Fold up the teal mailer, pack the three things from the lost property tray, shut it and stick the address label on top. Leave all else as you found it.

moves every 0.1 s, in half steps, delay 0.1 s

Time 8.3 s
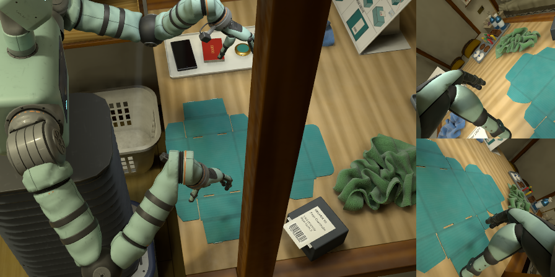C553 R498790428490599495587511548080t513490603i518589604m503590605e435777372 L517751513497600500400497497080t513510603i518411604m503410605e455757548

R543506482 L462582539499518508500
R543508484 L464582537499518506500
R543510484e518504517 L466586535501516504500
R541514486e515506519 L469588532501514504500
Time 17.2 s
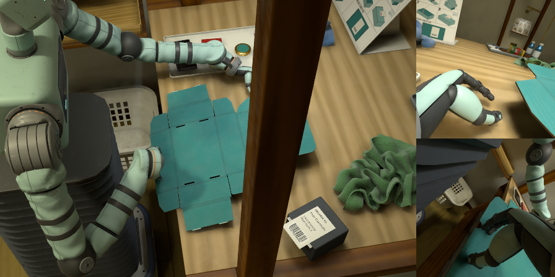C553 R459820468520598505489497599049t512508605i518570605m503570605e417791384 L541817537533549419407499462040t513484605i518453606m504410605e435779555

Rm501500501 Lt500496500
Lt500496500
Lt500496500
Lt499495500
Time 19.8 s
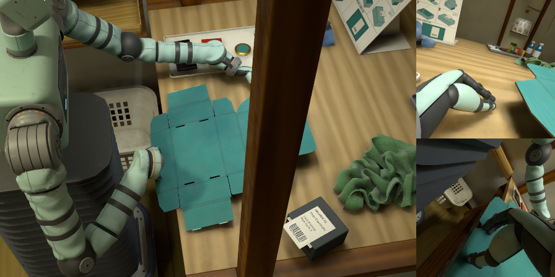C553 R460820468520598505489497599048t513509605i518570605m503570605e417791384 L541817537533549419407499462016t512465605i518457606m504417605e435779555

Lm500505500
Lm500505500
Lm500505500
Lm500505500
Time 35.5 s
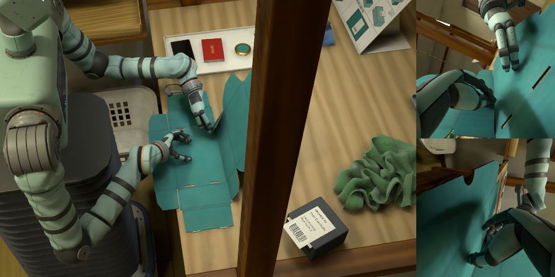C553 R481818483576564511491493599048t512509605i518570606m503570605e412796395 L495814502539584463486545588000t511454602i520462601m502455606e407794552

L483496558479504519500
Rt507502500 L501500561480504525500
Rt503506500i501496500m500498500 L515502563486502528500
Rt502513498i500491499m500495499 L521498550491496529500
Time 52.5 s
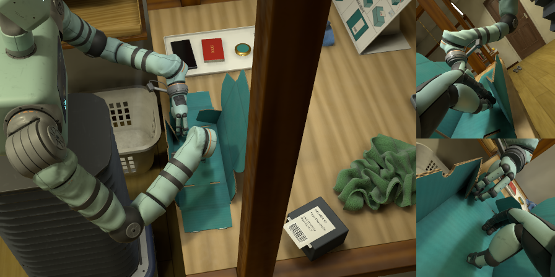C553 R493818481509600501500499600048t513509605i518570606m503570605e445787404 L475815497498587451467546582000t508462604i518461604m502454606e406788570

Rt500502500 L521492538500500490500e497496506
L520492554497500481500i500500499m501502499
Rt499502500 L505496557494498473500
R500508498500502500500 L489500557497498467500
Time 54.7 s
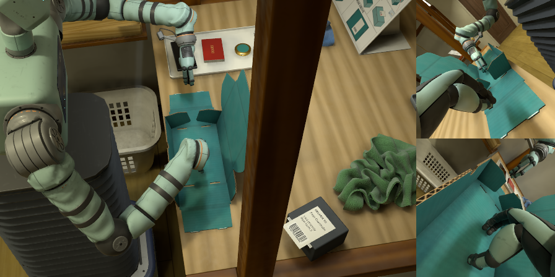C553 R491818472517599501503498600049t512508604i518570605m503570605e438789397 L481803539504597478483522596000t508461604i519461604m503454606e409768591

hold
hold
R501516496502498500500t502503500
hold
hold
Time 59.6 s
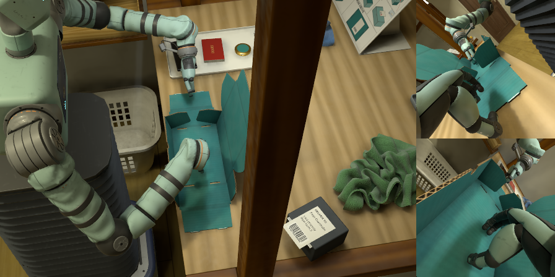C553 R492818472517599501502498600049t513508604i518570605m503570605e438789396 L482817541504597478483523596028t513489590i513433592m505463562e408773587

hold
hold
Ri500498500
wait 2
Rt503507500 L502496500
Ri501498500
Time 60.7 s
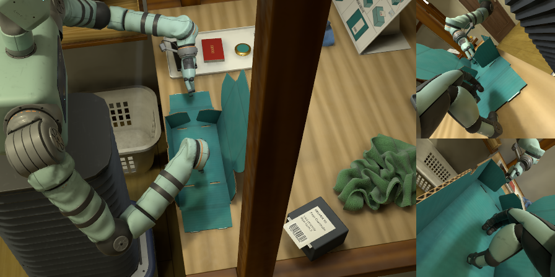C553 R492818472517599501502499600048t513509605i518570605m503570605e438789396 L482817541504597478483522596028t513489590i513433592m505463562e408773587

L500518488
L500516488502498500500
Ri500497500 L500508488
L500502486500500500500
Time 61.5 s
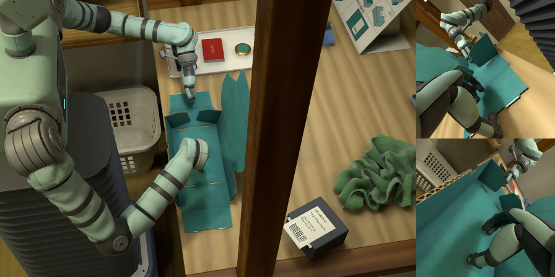C553 R491818472517599501502499600049t513508605i518570605m503570605e438789396 L482821537504598479482522596029t513490591i513433592m505463562e409775584

L501494492
hold
hold
Rt503508499 L501492494t500497499
L501486494498500500500
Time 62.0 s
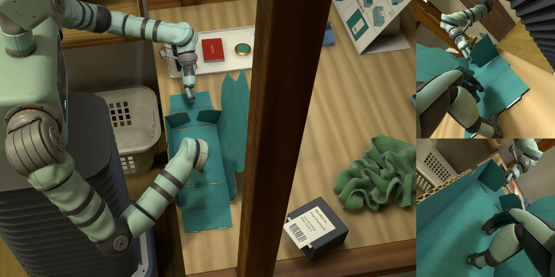C553 R491818472517599501502499600049t513508605i518569605m503570605e438789396 L482820537504598478482522596030t513491591i513433592m505463562e409775585

Rt503509499 L501480492496500499500
Ri500498501 L501478492492500499500t500496499
Rt503509500 L502472488488500498500
L500468484486500498500t500496498
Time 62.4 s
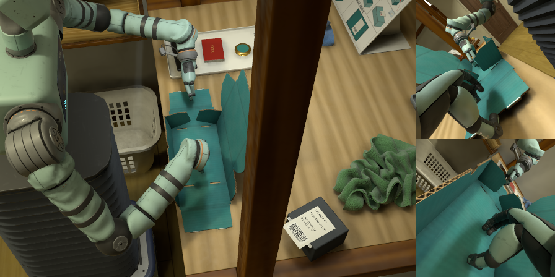C553 R491818472517599502502498600048t513509604i518569606m503570605e438789396 L482815536505596473482527595030t513491591i513433592m505463562e408775586

L501464480484500498500t500495498
L502464474482500497500t500495498
Ri501499500 L503468468480500497500
L504472464478500497500
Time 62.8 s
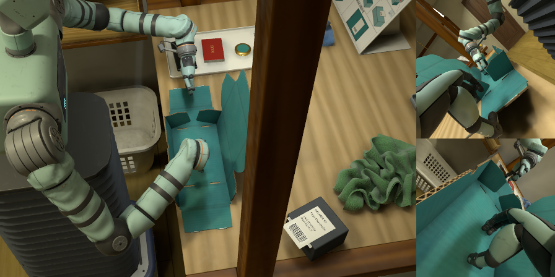C553 R491818472517599502502498600047t513509604i517569606m503570605e438789396 L482808533507593464483537591028t513489590i513433592m505463562e408774586

Rt503508501i501499500 L505478464480500497500
Ri501499500 L504484474484502498500
L500490512494502499500
Rt503506500 L496496552504500501500t500502501
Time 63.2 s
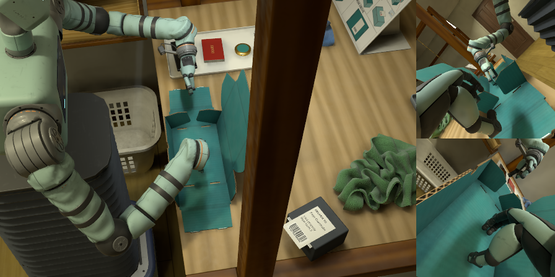C553 R491818472517599501503498600047t513511605i518570606m503570605e438789396 L483804528509588453484547587025t513486589i513433592m505463562e408776584

L493520562514500504500t500503501
Rt502505500 L495548548521500505500e495496505
Rt502505500 L499566520526500504500
Rt502505500 L500566500526500504500
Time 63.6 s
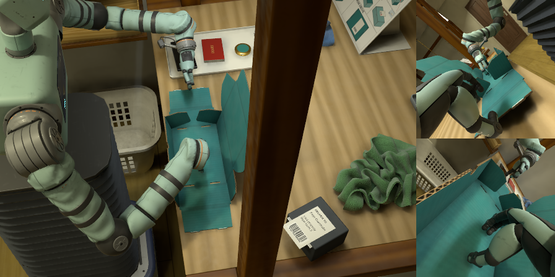C553 R492818472517599501503499600047t513510605i518570605m503570605e438789396 L481811540507593464483537591028t513488590i513433592m505463562e406774587

L501540496518500503500
Rt502504500 L501512496
hold
hold
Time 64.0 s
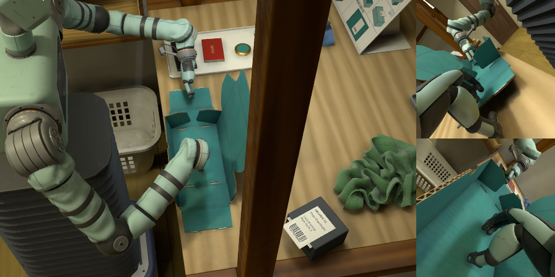C553 R492818472517599501503498600047t513510605i518570605m503570605e438789396 L481819539505596473483527595028t513489590i513433592m505463562e407776585

Rt502504500i500498499 L505496470496500499500
L507492444490500498500
Rt502504500 L505474452482500497500
Rt502503500i500499500 L503456470476500496500
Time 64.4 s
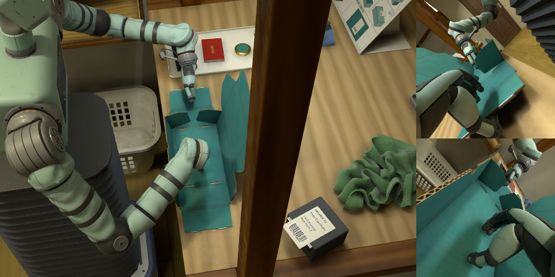C553 R491818472517599501503499600047t513510604i518569605m503570605e438789396 L482817532506595468483532593028t513489590i513433592m505463562e408777583

L501448478474500496500
Ri500500501 L503450482474500496500
L502470488484500498500
L501488494
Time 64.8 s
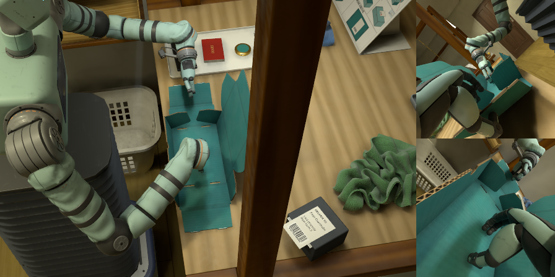C553 R491818472517599501502499600047t513509604i518568605m503570605e438789397 L483807528509587452484549586028t513489591i513433592m505463562e407778582

Rt502503501i500501501
Rt502502501
Ri500502501 L501496496498500500500
Ri500502500 L503476482488500498500
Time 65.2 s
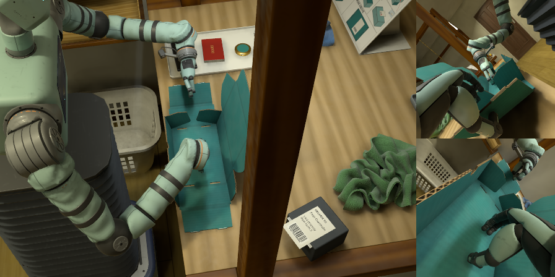C553 R491818472517599501502498600046t513510605i518568606m503570605e438789396 L483806527509587451484550585028t513489591i513433592m505463562e407779582

L505456464482500497500
Ri500503500 L505452452484500496500
L507456444490500498500
Rt502501500i500504500 L508464436500500500500
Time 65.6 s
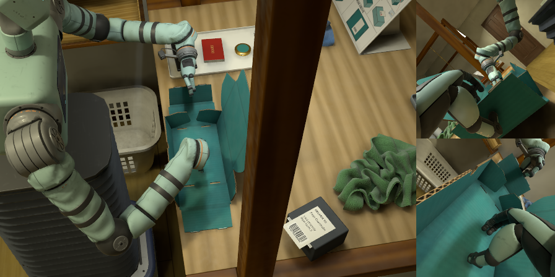C553 R491818472517599501502499600046t513510605i517568605m503570605e438789396 L483798519511581442485559580028t513489591i513433592m505463562e408780580

L511474431508500501500
L511484429512500502500
Ri501504500 L509492427512500502500
Ri501505500 L509500427514498502500
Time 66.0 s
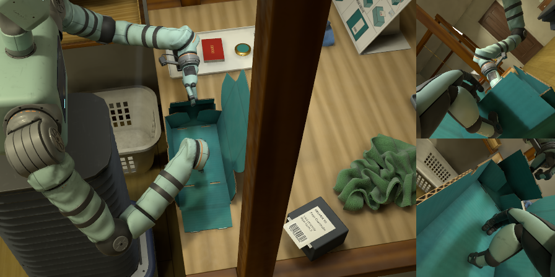C553 R491818472517599501502498600046t512510604i517569605m503570605e438789396 L485793502509585448485552584028t513489590i513433592m505463563e416780575

Rt503500500 L507504438514498502500
L501490494508500501500
L494472554504500501500
Rt502499501 L492464580504500501500e481472548
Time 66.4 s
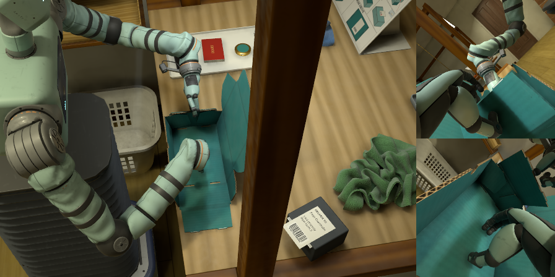C553 R492818472517599501502498600046t513511604i518570605m503570605e438789396 L486791501509589455483546587028t513489590i513433592m505463563e419777577

Rt502498501 L491464584504500503500e479470547
L491474586
Rt502498501 L491486588
L490498590
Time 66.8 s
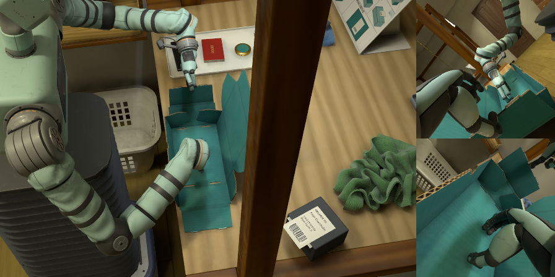C553 R492818472517599501502498600047t513510604i518570605m503570605e438789396 L484786517508590457483544588028t513489590i513433592m505463563e415772585

L490508590498502500500
L491518588496502499500
L492524580496500499500
L495516548
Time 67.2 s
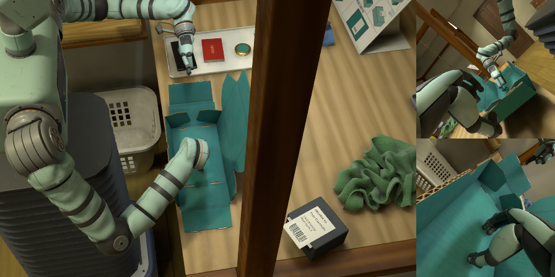C553 R491818472517599501502499600048t513509605i518571605m503570605e438789397 L481789536508589455484546587028t513489590i513433592m505463563e408769591

L500504516
Rt502498500 L502498500
hold
Ri500502500
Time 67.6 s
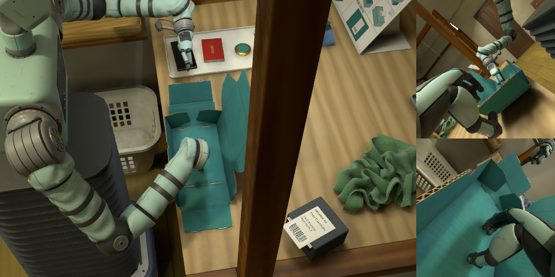C553 R491818472517599501502499600048t513509605i518571605m503570605e438789397 L481791541509588454484547587028t513489590i513433592m505463563e406768592

hold
Ri500501501 Lt500501501i500499501
Lt501504506i500494507m500500509
Rt502498501 Lt502510512i502486512m499488529
Lt501517512i504483511m498469540
Lt500518507i504487506m499451533
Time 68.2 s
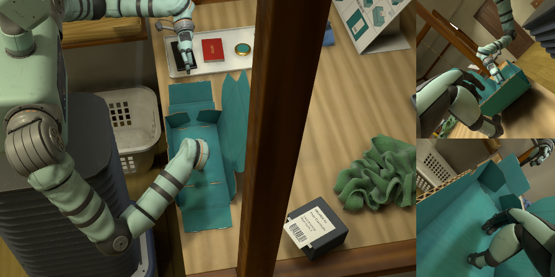C553 R491818472517599502502498600048t513509605i518570606m503570605e438789396 L481790541509589454484547587049t515498602i514418603m504455590e406768592

Ri500501500 Lt500512502i504494502m500462516
Lt499505499i502497499m500473502
Lm500488499
hold
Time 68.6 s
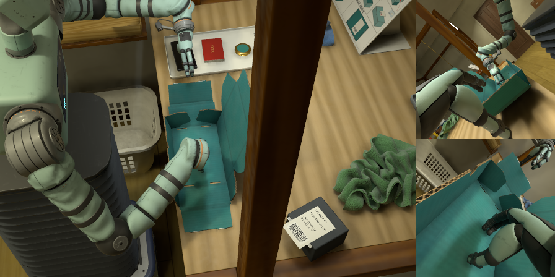C553 R491818472517599501502498600048t512509605i518570606m503570605e438789397 L481790541509589454484547587080t514510604i518413605m504415606e406768592

Ri500501499 Lt499501500i500497499
hold
hold
Rt503498500
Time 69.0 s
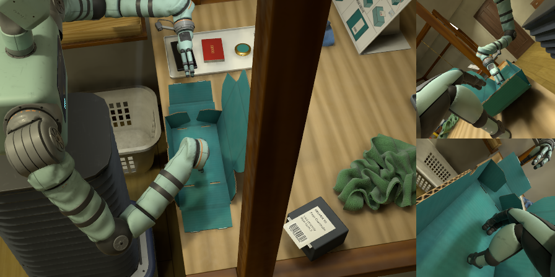C553 R491818472517599501502499600049t512509605i518570605m503570605e438789397 L481790541509588454484547587080t513511603i518412605m503410605e406768592

hold
R501510494
R501506496i500500501 L500498500
R498506516i500499501 L495498519
R492506537502498500500 L490498539500498500500
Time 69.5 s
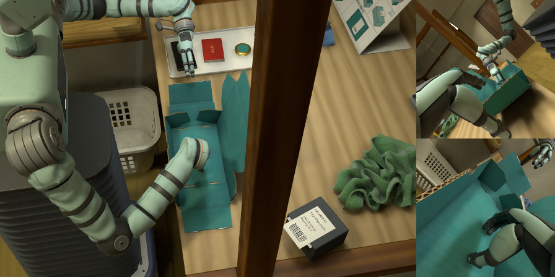C553 R492818472516599501502499600049t513509605i518571605m503570605e438789397 L481791541508589454484547587080t513510603i518412605m503410605e406768592

R490506549502496500500t501501500 L489496547
R492506553t501503500 L488498551500498500500
R492506553t501505500i501506500 L488500551
R492506553500498500500t501506500i501507500e501506545 L488500549500498500500
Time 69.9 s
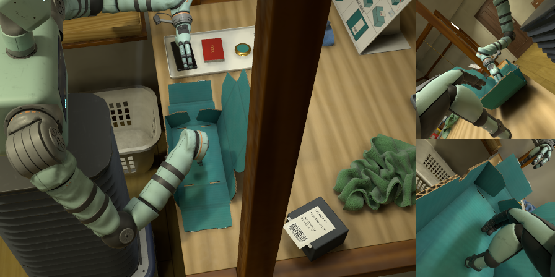C553 R491818481516599502501498600051t513503604i517565605m503570605e440789403 L479790550509588454482547587080t513510603i518412605m503410605e402766595

R490506553t501507500i501509500 L488498549
R490506553500498500500t501508500i501508500 L488496549
R492506553t501508500i502508500e515494533 L488498549500498500500
R492506549502498500500t501509500i502507500e523488522 L489498545
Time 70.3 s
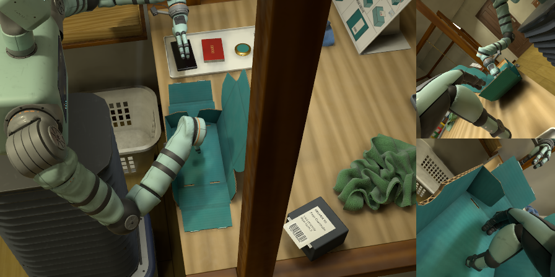C553 R489818493516599502500498600051t513505604i517568605m503570605e442790412 L477790562510588454482547586080t513510603i518412605m503410605e399763598

R493510531e514492512 L494498527
R497514510t502509500
Ri500503500
Rt503510500i500502501
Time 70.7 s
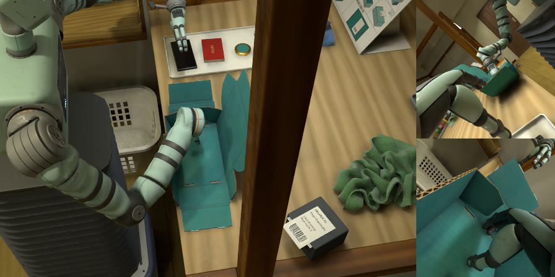C553 R488818499516599502499498600052t511506604i518573605m503570605e446788415 L475790568510588454481547586080t513510603i518412605m503410605e398761599

R500514500t504510500i500501501
Ri500500501
R500514500500500500500t505511500 L501498494t500498501i500503501m500503500
Ri500499500 L509494467502502500500t500495501i500505501m500505500
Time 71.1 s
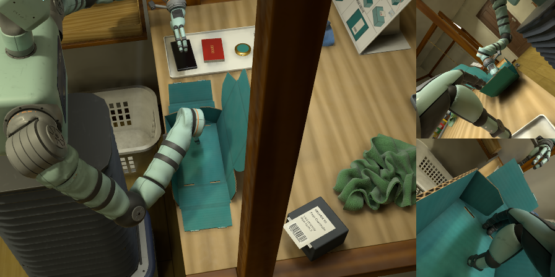C553 R488818499516599503499498600052t511507604i518573606m503570605e446788415 L475790568510588454481547586080t513510603i518412605m503410605e398761599

Rt505511500 L518492436i500505501m500505500
Rt505511500i500498500 L522490422502504500500t500494501i500503500m500505500
Rt506512500 L522488420504504501500t500494500i500499499m500505500
Ri500497500 L522488420502504500500t500495500m500505500
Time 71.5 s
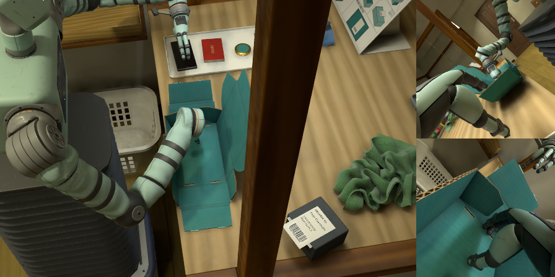C553 R488818499516599502498498600051t511507604i518573606m503570605e446788415 L478789557509589455482545587075t513505604i517420607m504416605e402763597

L520494422502504500500t500496500m500505500
Rt506513500i499496500 L520500422502504500500t500495500m500505500
Ri499495500 L520508424502504500500t500495500i500492498m500505500
Rt507513499 L516530438t500495500m500505500
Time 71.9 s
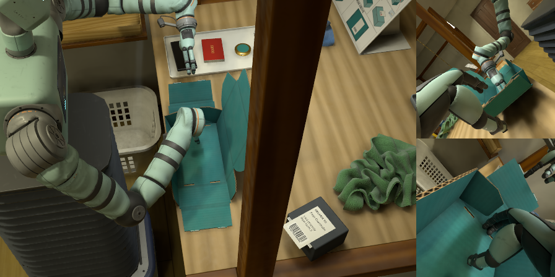C553 R488818499516599502498498600051t511507604i518573605m503570605e446787415 L483789539507590457485543589065t513499605i517421607m504422605e409766592

Ri499494499 L509546453t500495500m500505500
Rt507514499 L504532474t500495500m500505500
Ri499493500 L499510492t500496500m500505500
Rt507514499i500495500 Lt500496500m500505500
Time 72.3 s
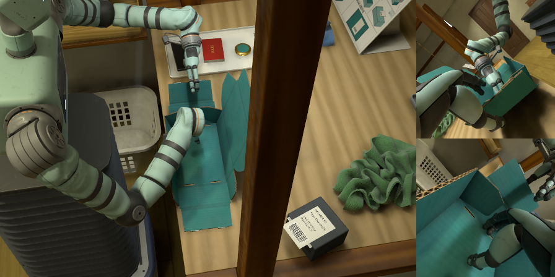C553 R488818499517599502498499600049t512508604i517570605m503570605e446787415 L485796529506590458486543589060t513493605i517413605m504428605e413772587

Rt507514499 Lt500496500m500505500
Lt500496500m500505500
Lt500496500m500505500
Ri500497500 Lm500505500
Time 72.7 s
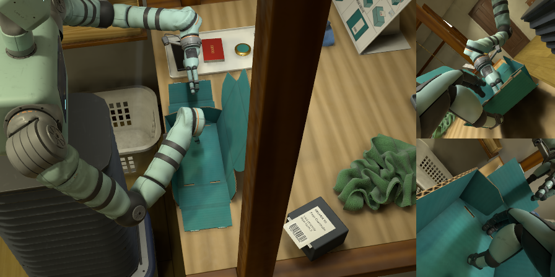C553 R488818499517599502498499600048t512508604i517569605m503570605e446787415 L485796529506590458486543589053t513489605i517413605m504434605e412772586

Rt508514499i500498501 Lt500497500m500505500
Ri501498501 Lt500497500m500505500
Lm500505500
R498516500 Lt500497500m500505500
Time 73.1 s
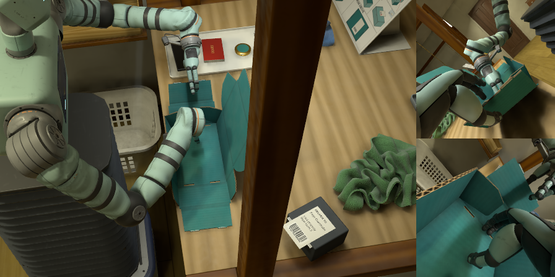C553 R488818499517599502498498600046t513510604i517568605m503570605e446787415 L485796529506590458486543589047t513486605i517413605m504440605e412772587

Ri501499500 Lt500497500m500505500
Lm500505500
Rt506511499 Lt500497500m500505500
Rt506510500i501500500 Lt500497500m500505500
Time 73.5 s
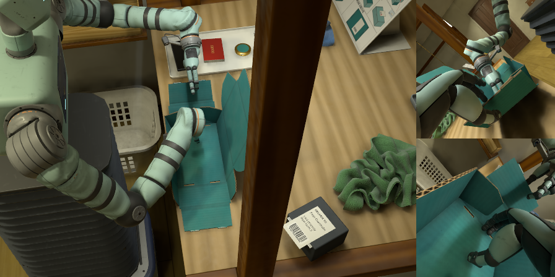C553 R488818499517599502498498600046t513511604i518569605m503570605e446787415 L485796529506590458486543589041t513483605i517413605m504446605e412772587

Lt499497500m500505500
Lt499497500m500505500
Rt506509500 Lt500497500m500505500
Lt500496500m500505500
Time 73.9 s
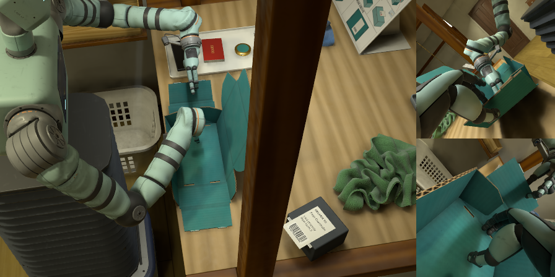C553 R488818499517599502499499600046t513511605i518569605m503570605e446787415 L485796529506590458486543589035t513480605i517413605m504451605e412772587

Ri500501501 Lt500496500m500505500
Rt505508500 Lt500496500
Lt500497500
Ri501502500 Lt500496500
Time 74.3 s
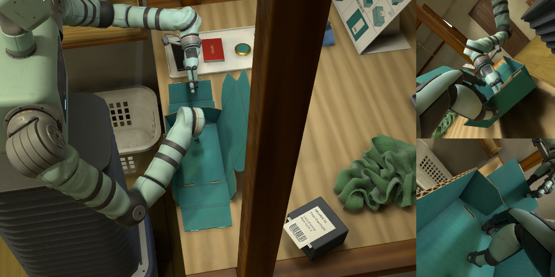C553 R488818499517599502498498600046t513511605i517568606m503570605e446787415 L485796529506590458486543589028t513475605i517413605m504457606e412772587

Rt505507500 Lt500496500
Lt500496500
Rt505506500i501503500 Lt499500500i501497499m500499499
Lt501490498i501503501m500497500
Lt501489497i502508502m499496500
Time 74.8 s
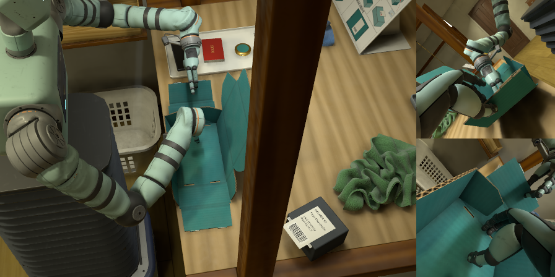C553 R488818499517599502499499600046t513510605i517568606m503570605e446787415 L485796529506590458486543589024t513472605i517412605m504457606e412772587

Rt505505499i501504499 Li503508502m500499499
Li503508502m500502498
Ri501504500 Li501508501m500506497
Rt505505500 Li500508501
